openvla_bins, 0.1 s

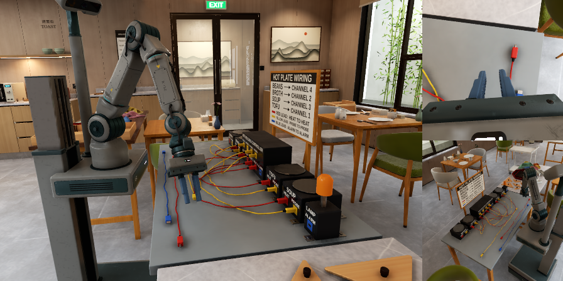R -53 166 779, 22 95 -23, -92 12 -37, 24. Base. Camera 441, -3 -97 -24

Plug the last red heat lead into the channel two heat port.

123 135 115 129 141 132 55 128 128 128
